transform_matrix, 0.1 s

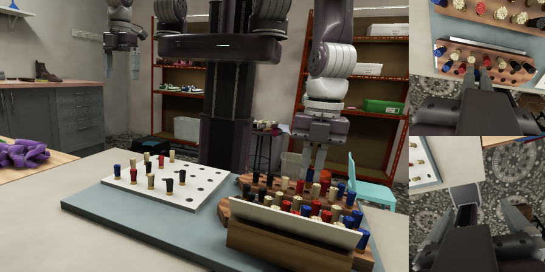R 318 -200 248, 0 0 -100, 0 -100 0, 94. L 399 380 82, 1 0 -100, 1 -100 0, 13. Base. Camera 915 362 270, -88 -39 -25, -42 91 6
right matrix: 1.000 0.000 -0.002 0.318 0.000 -1.000 -0.001 -0.200 -0.002 0.001 -1.000 0.248; gripper: 0.094
left matrix: 1.000 0.011 0.006 0.399 0.011 -1.000 -0.003 0.380 0.006 0.003 -1.000 0.082; gripper: 0.013
base: 0.000 0.000 0.000

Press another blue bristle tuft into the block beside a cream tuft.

right matrix: 1.000 0.000 -0.001 0.318 0.000 -1.000 -0.001 -0.201 -0.001 0.001 -1.000 0.248
left matrix: 1.000 0.010 0.005 0.400 0.010 -1.000 0.001 0.380 0.005 -0.001 -1.000 0.081; gripper: 0.000
